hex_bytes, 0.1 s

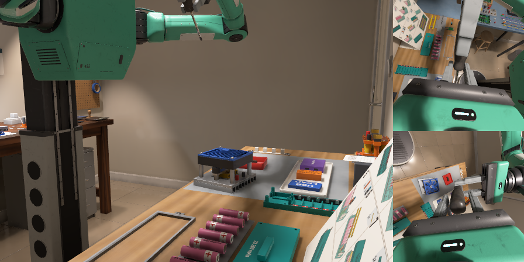R -29 -228 914, 30 71 64, 31 -71 64, 50. L -15 -194 951, -32 70 -64, -90 -1 44, 26. Base. Camera 309, 0 15 99, 100 1 0

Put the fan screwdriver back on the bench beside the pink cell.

8157CE6FD8008008008C9800800800800800800FFF800800800
